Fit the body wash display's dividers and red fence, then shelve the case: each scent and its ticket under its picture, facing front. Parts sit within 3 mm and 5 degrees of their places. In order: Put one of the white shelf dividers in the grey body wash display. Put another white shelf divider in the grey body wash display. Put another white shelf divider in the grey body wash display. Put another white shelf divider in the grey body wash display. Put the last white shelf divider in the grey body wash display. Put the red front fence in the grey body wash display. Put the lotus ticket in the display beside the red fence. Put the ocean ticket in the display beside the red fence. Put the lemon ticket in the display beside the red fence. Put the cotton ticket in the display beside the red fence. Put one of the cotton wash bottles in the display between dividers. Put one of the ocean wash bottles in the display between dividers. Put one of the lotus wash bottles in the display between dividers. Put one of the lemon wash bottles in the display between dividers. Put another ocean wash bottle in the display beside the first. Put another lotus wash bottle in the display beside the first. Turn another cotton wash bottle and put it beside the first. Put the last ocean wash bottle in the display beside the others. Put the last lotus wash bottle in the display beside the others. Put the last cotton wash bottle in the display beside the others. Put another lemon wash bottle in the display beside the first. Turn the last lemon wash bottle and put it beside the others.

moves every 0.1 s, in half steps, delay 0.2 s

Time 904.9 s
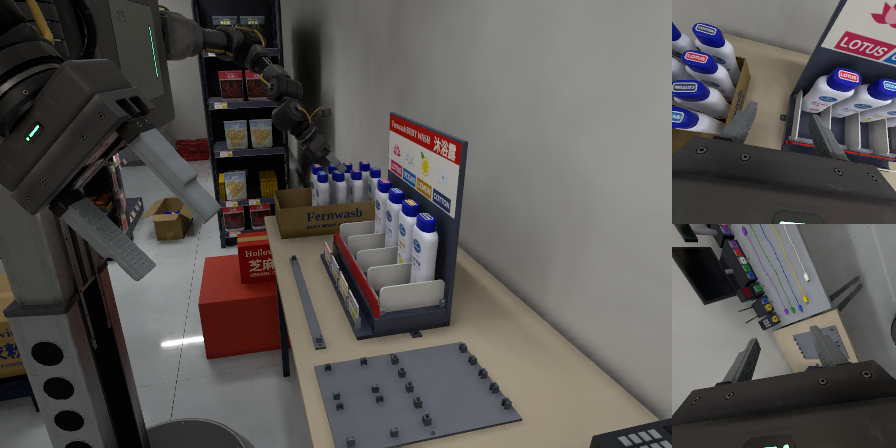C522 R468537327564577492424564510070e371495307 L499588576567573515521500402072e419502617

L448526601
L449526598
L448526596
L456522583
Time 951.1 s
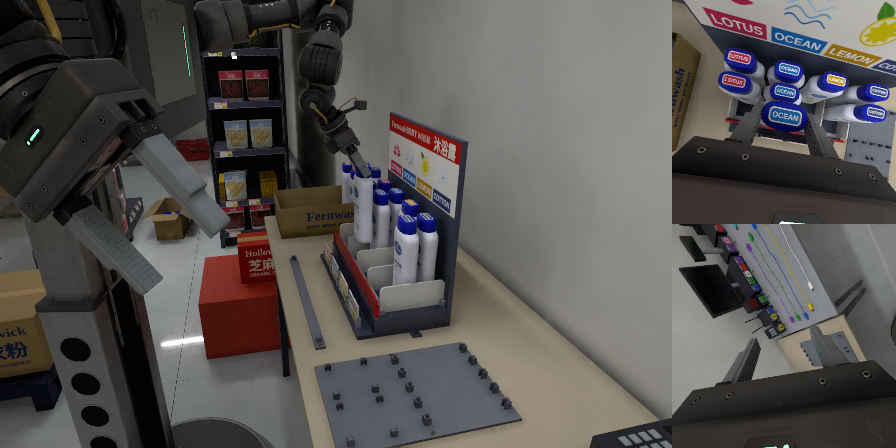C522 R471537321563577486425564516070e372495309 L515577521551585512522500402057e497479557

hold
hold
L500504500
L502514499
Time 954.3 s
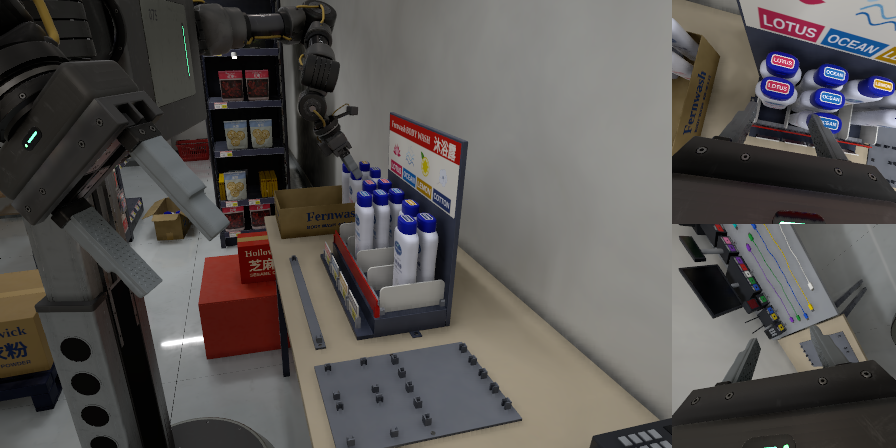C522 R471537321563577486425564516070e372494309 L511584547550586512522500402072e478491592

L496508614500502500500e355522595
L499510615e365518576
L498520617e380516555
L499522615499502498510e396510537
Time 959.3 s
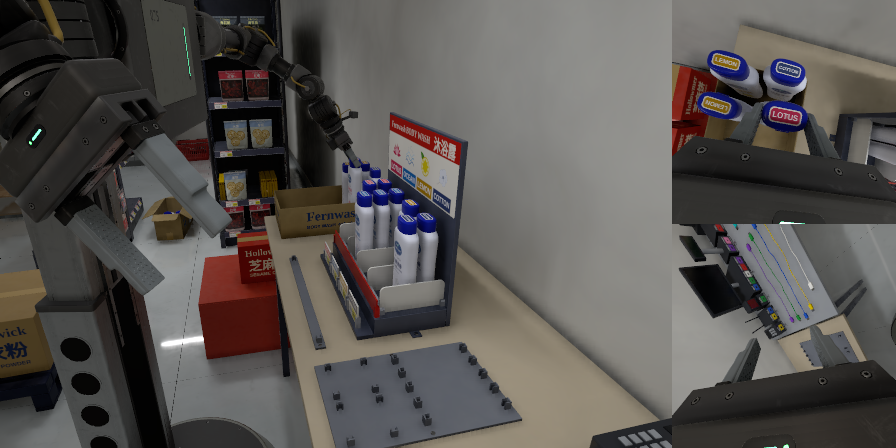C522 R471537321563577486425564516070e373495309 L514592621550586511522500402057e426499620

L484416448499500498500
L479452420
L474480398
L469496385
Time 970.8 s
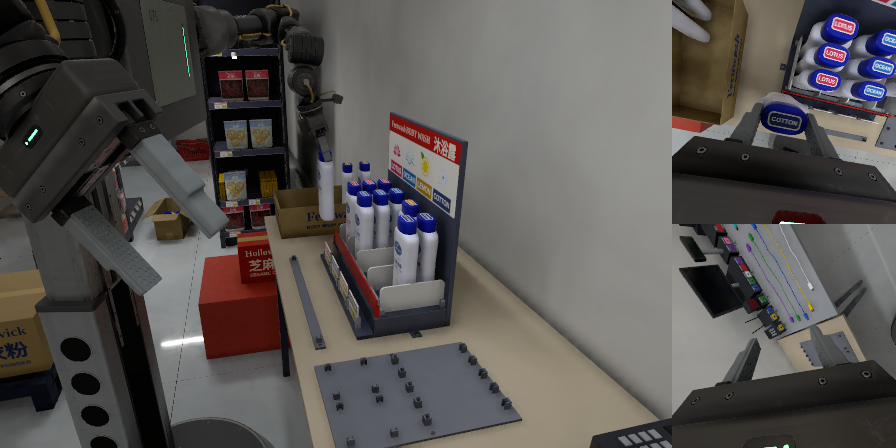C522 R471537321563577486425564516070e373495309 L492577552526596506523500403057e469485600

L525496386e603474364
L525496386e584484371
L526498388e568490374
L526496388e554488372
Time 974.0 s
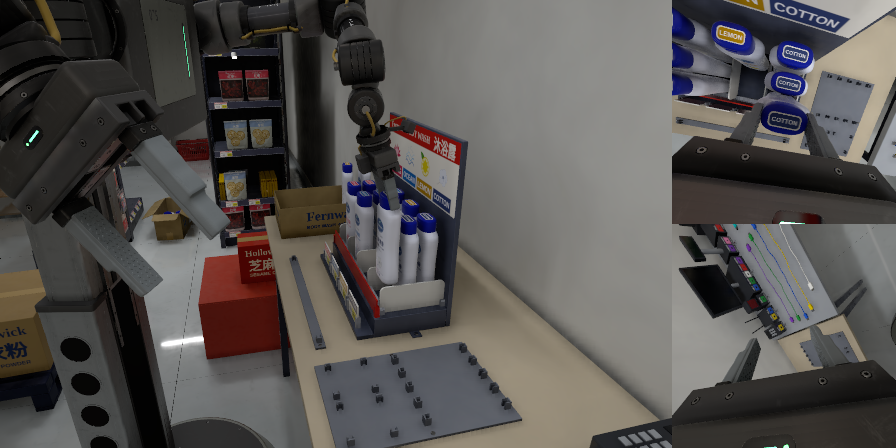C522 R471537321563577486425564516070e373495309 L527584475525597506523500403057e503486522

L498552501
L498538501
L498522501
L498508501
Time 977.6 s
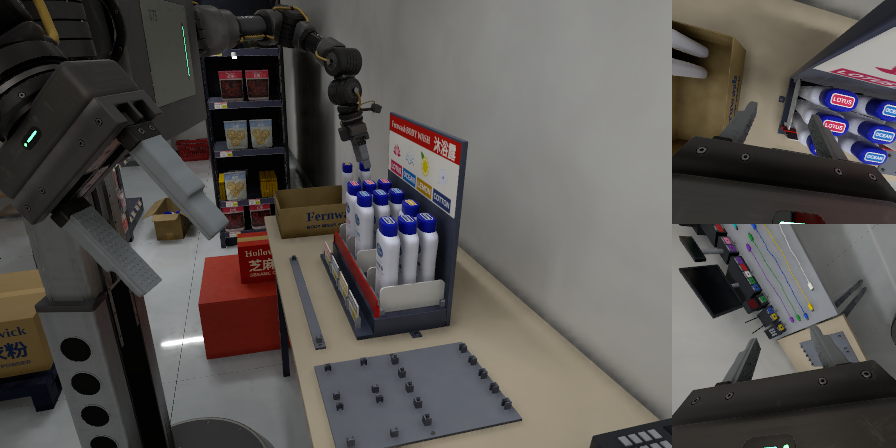C522 R471537321563577486425564516070e372495309 L518585576526597506522500402073e458490608

L504518617500502500500
L506518616
L505518619
L505518619
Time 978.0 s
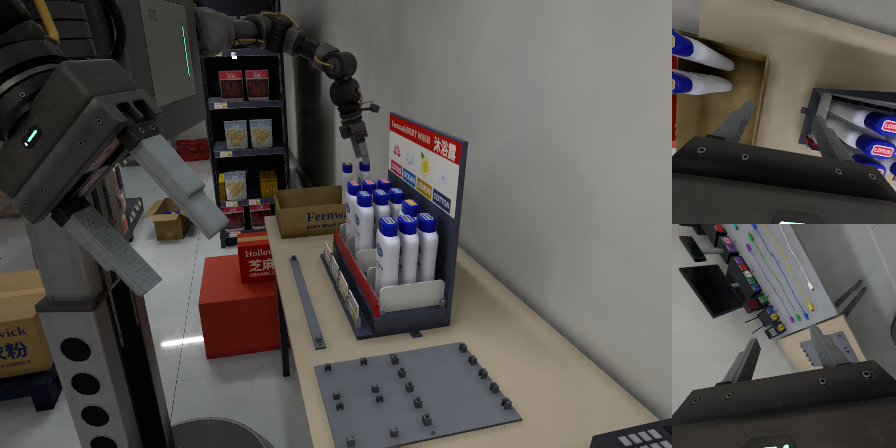C522 R471537321563577486425564516070e372495309 L519589600525597505521500402082e449493613

L504518617
L506516616
L505516614502500499500
L504518613
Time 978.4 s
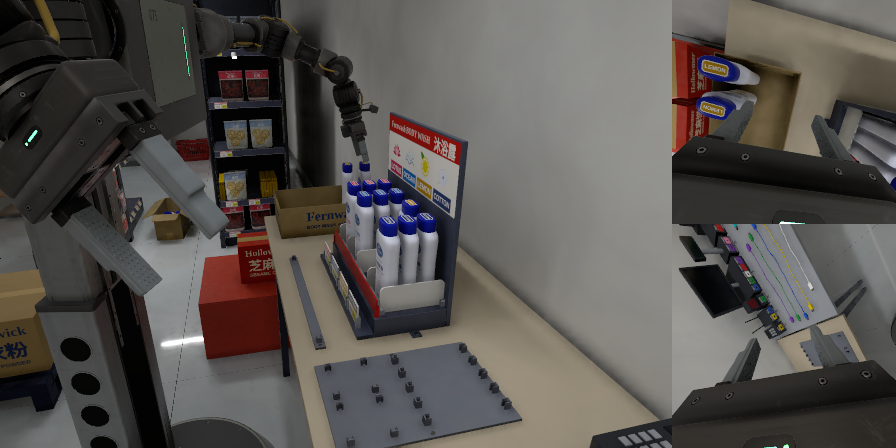C522 R471537321563577486425564516070e372495309 L520593624525597505521500402082e449496613

L504514595
L504510569
L505504539
L502502516502500499500
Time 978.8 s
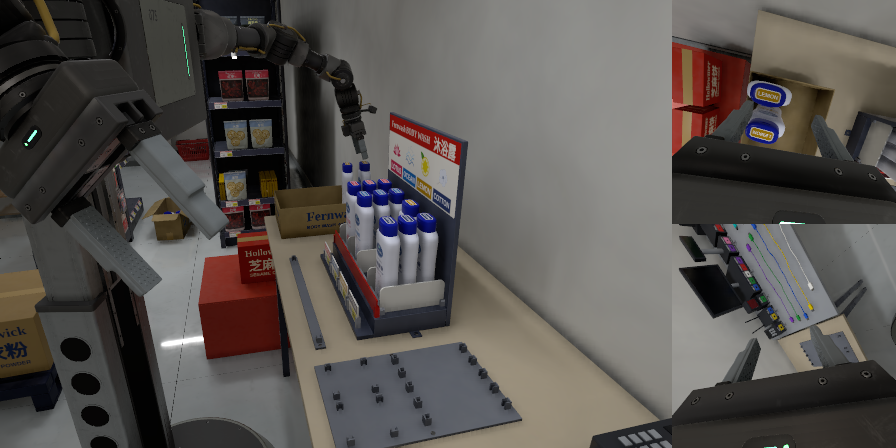C522 R471537321563577486425564516070e372495309 L521596645526597505520500402082e457502608

L501498504
hold
hold
hold
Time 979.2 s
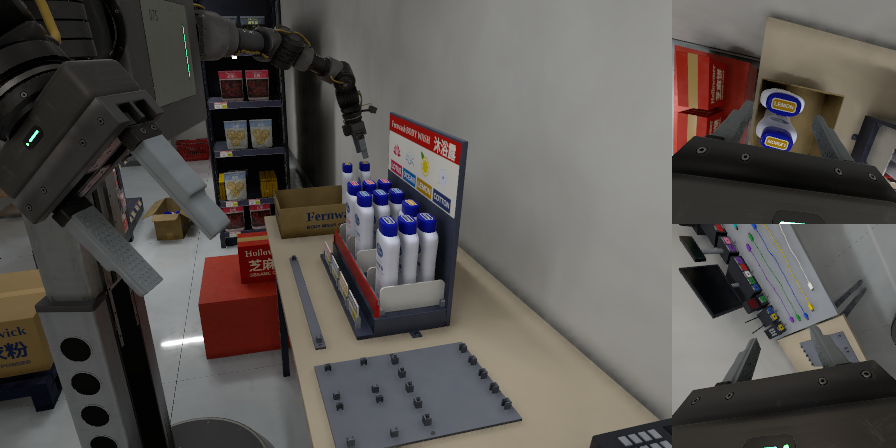C522 R471537321563577486425564516070e373495309 L522596648526596506520500402082e458503608

hold
hold
hold
L500512500500502500500
L503528501
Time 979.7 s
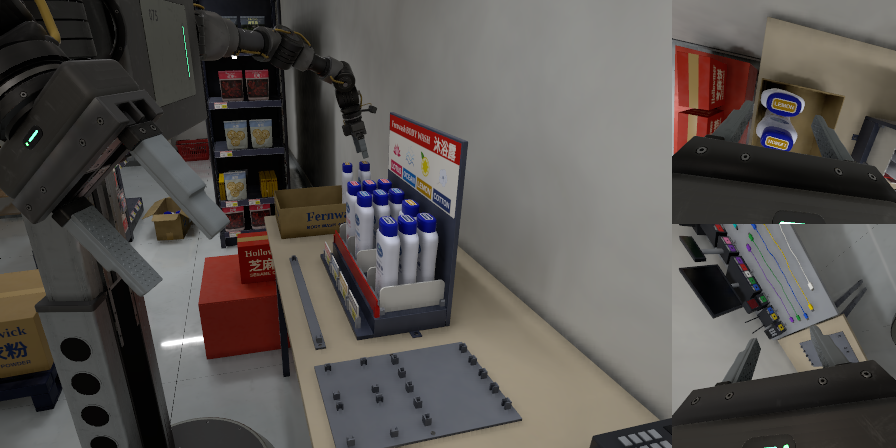C522 R471537321563577486425564516070e373495309 L522596648526596506520501402082e458503608

L508546503
L514554503500502500500
L512550502
L507536501
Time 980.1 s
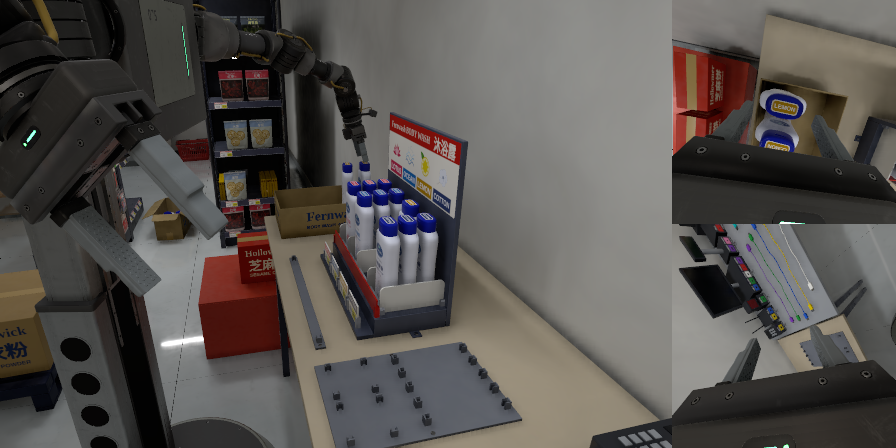C522 R471537321563577486425564516070e372495309 L523602649526596505519500402082e463510603

L503518501
L500506500
hold
L500500500500500500469
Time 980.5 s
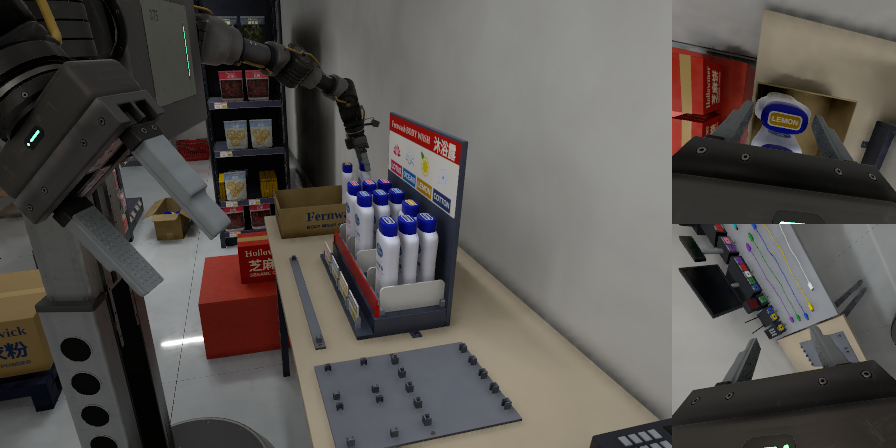C522 R471537321563577486425564516070e373495309 L524609649526596505519500402082e465516600

hold
hold
hold
hold
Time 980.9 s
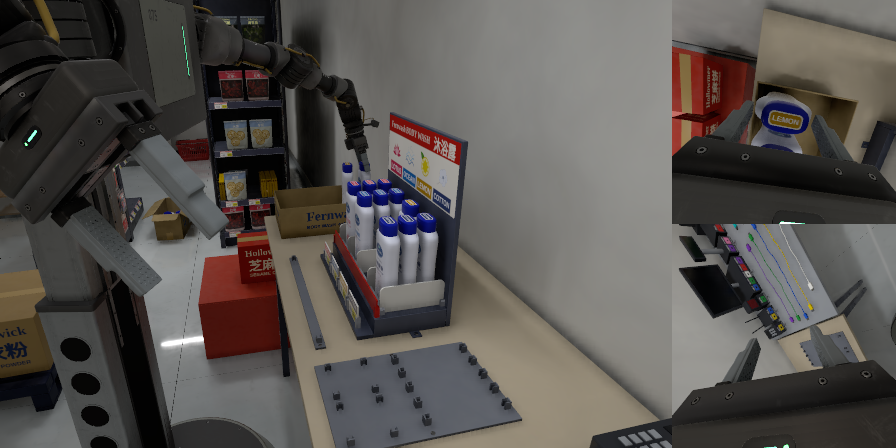C522 R471537321563577486425564516070e373495309 L524609649526596505519500402069e465516600

hold
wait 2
L500484500500500500490
L500464500
L498430501
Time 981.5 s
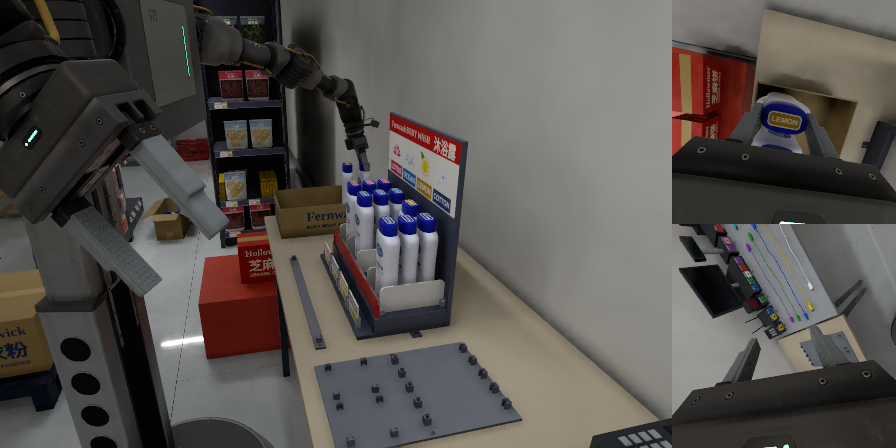C522 R471537321563577486425564516070e372495309 L524609649526596505519501402057e465515600

L495402498
L494384491499498498500
L498382479
L505400453
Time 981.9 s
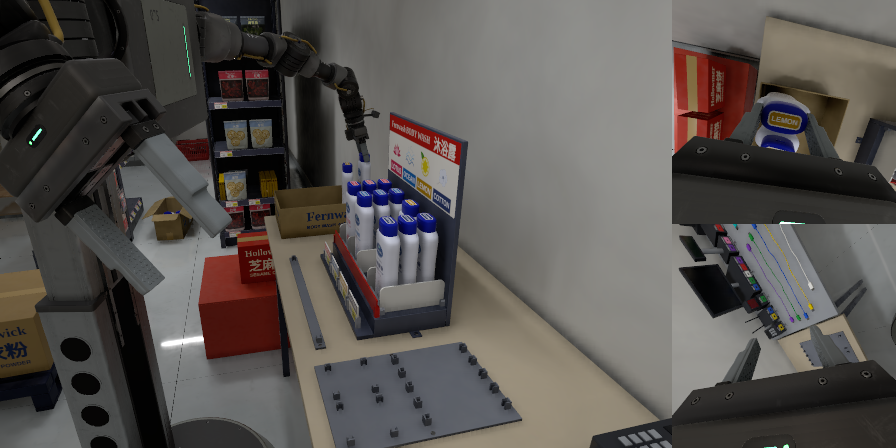C522 R471537321563577486425564516070e373495309 L524595649525597506519501402057e460501607

L514424423499498498500
L517456398499496498500
L515480386498496501500
L492494385498498501500
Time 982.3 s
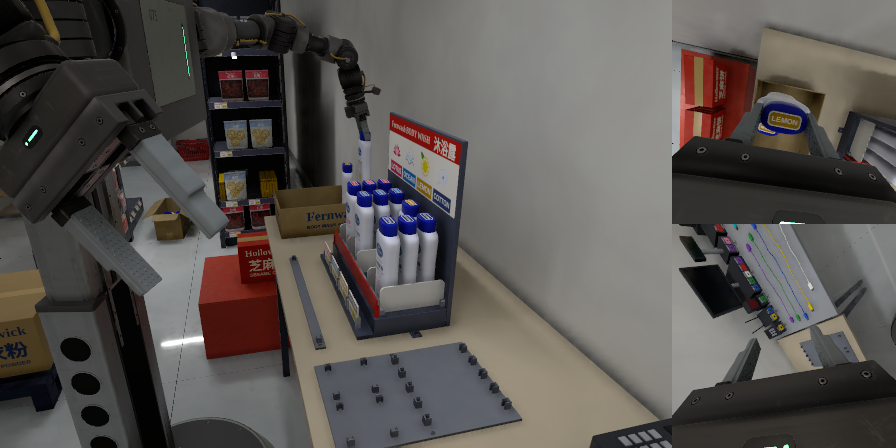C522 R471537321563577486425564516070e373495309 L525577638526596507521501402057e452490611

L470496389
L444498398
L429500404
L423500406
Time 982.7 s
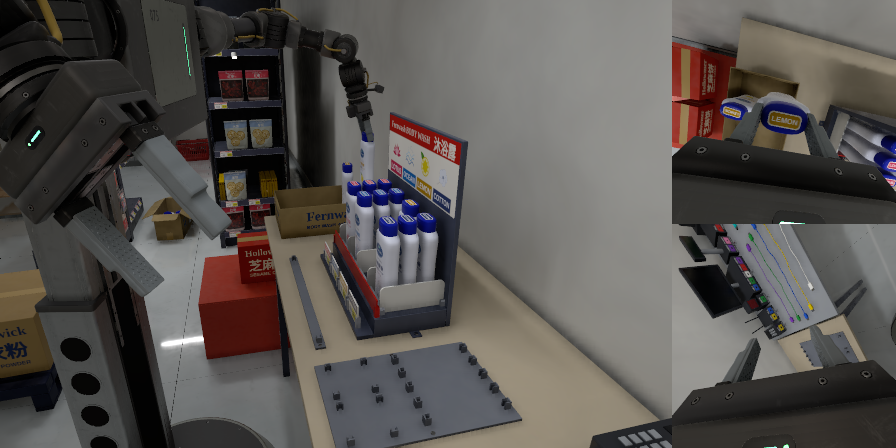C522 R471537321563577486425564516070e373495309 L521576613526596507522501403057e445490614

L423500406
L425498405
L427500404
L427500404
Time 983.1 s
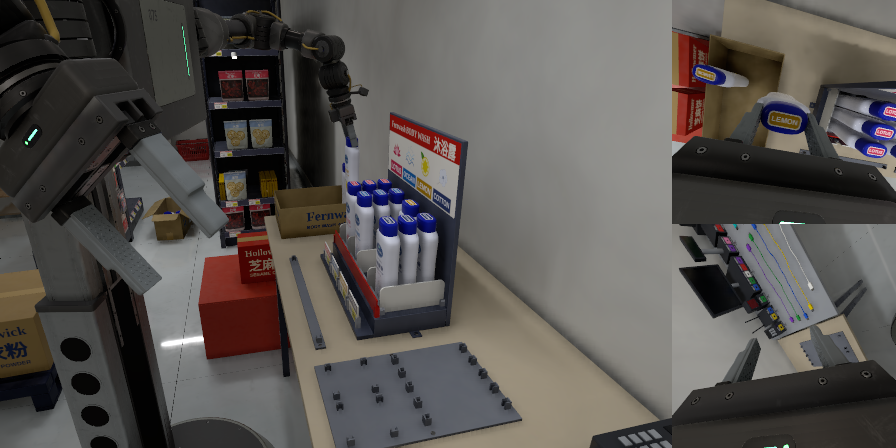C522 R471537321563577486425564516070e373495309 L507576597526596507522501403057e436491618

L429500404
L442500398e549484482
L462500390e584476468
L488498384e622472444
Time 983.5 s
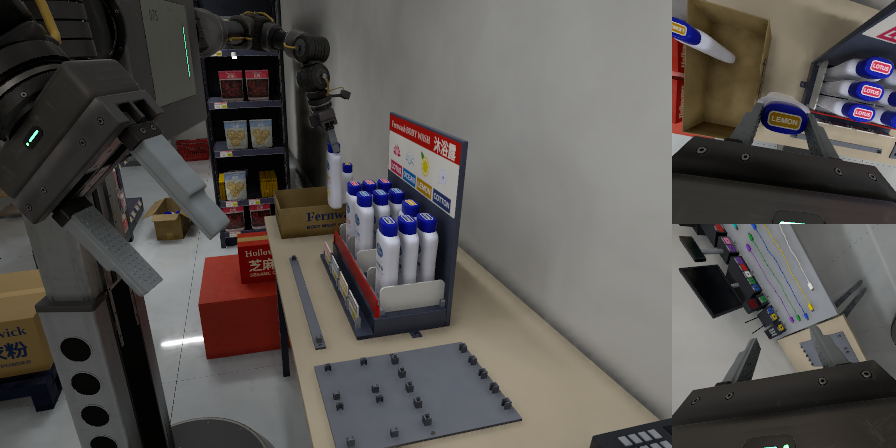C522 R471537321563577486425564516070e373495309 L491576576526596507522501403057e439491617

L508500380e642474424
L522500383e646476402
L526498382e641476385
L526498382e629472375
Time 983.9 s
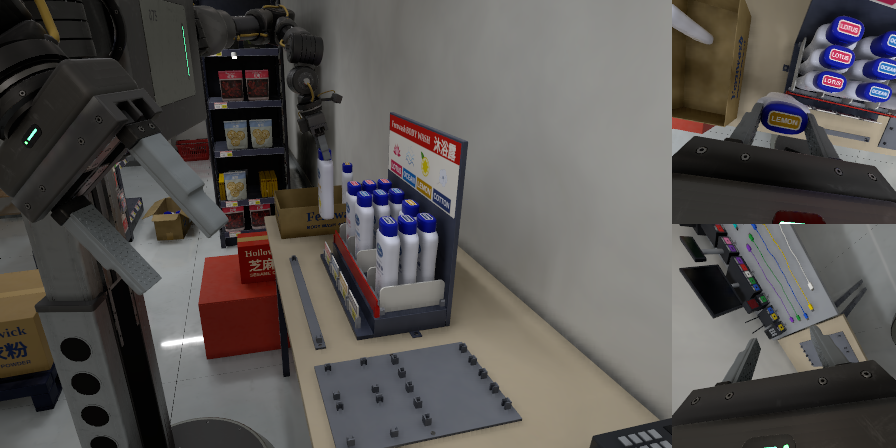C522 R471537321563577486425564516070e373495309 L491577555526596506522501403057e465486602

L526496384e610474367
L526498384e595468361
L527496386e577464359
L527496386e561472363
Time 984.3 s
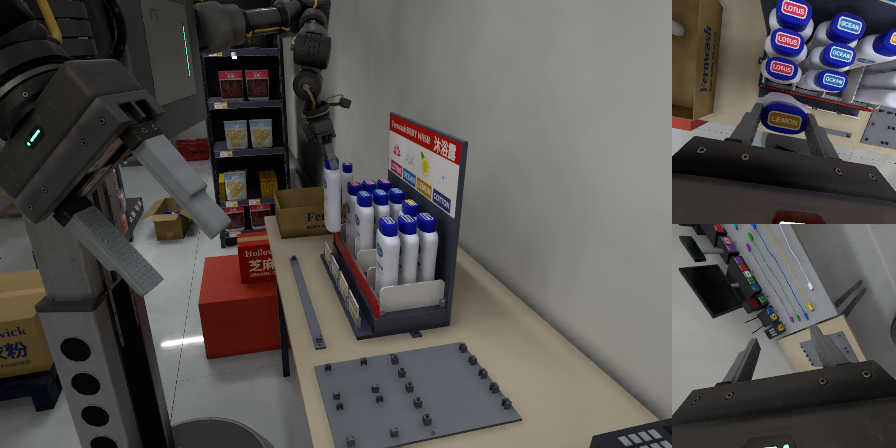C522 R471537321563577486425564516070e373495309 L497577529525597506522501403057e489481576

L528496387e547488375
L532496388e535494384
L543496399499500498500
L569500436
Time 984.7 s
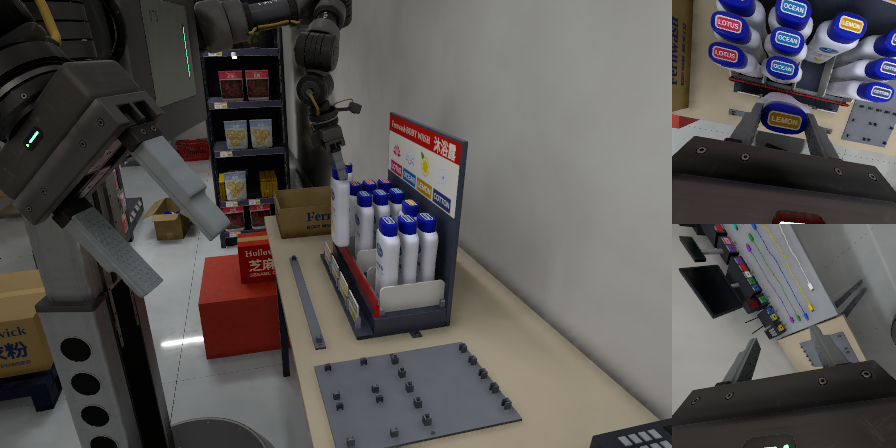C522 R471537321563577486425564516070e373495309 L502577508525597507522501403057e499477550

L595502479
L608502512
L604502527
L577500525
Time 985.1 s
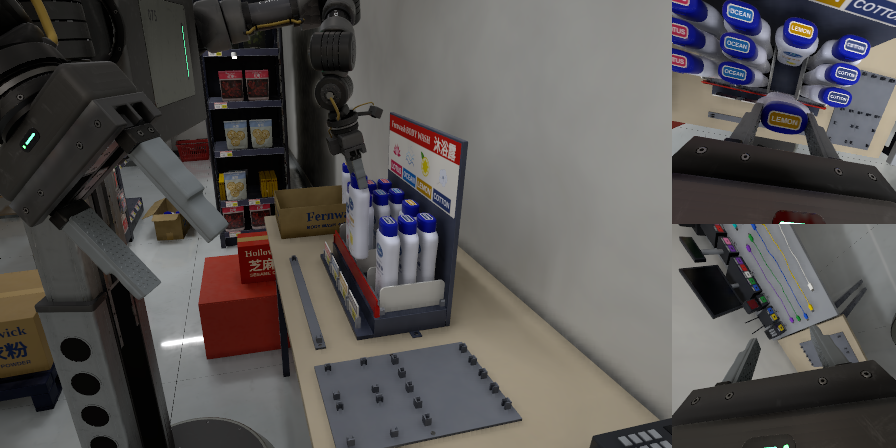C522 R471537320563577486425564517070e372495309 L520578497525597507522501403057e501479545

L551498518
L522496506
L507496501
hold
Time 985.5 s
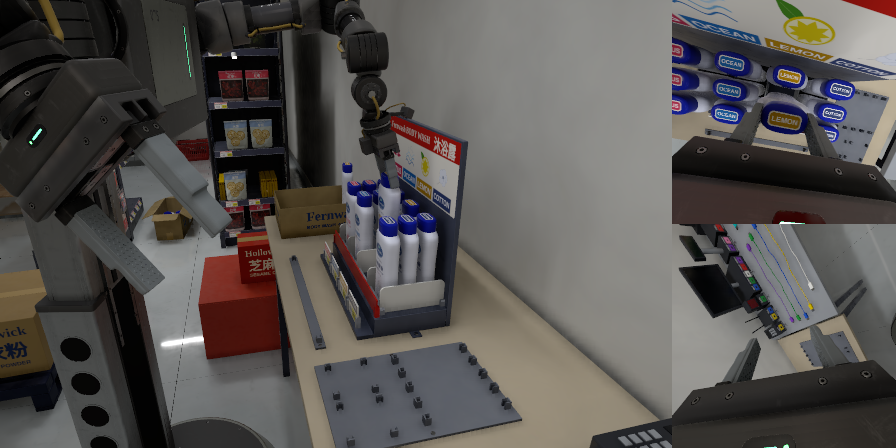C522 R471537321563577486425564516070e373495309 L531578501525597506522500403057e500481547

hold
hold
hold
hold
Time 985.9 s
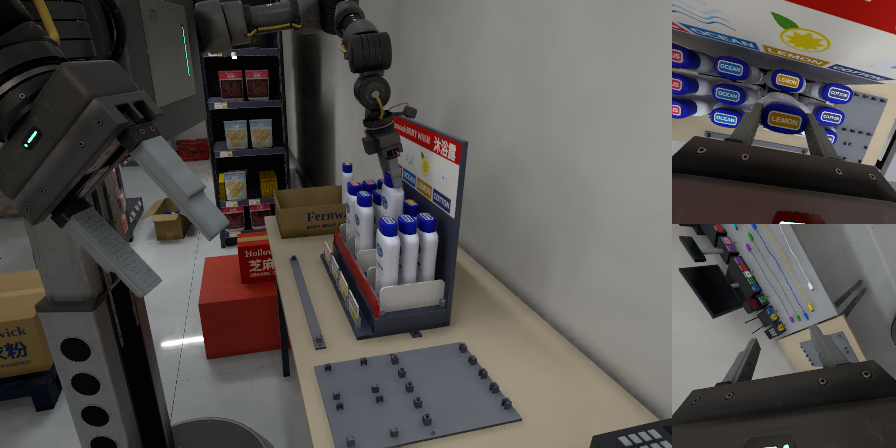C522 R471537321563577486425564516070e373495309 L532578501526596506522500403057e500481547

hold
L500504500
L503514501
L503524501
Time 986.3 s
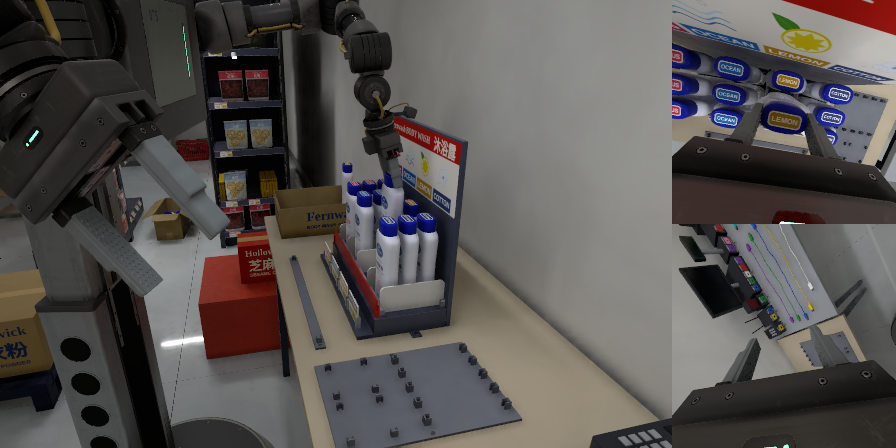C522 R471537321563577486425564516070e373495309 L532578500526596506522500403057e500481547

L500530500
L497544499
L497554499
L498558501
